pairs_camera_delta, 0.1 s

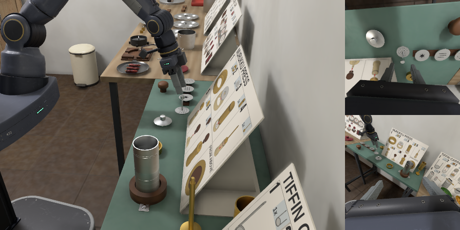R -377 -47 639, 87 28 40, 38 11 -92, 110. L 29 -95 1092, 30 86 41, 24 -49 84, 44. Base. Camera 567, 0 -86 -51

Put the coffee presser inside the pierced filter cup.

R: position x=+0 y=+0 z=+0 rotation rx=+0.0 ry=+0.1 rz=-0.1 | L: position x=+0 y=+0 z=+1 rotation rx=+0.0 ry=+0.0 rz=-0.1 | base forward=+0 left=+0 turn_left=+0.0
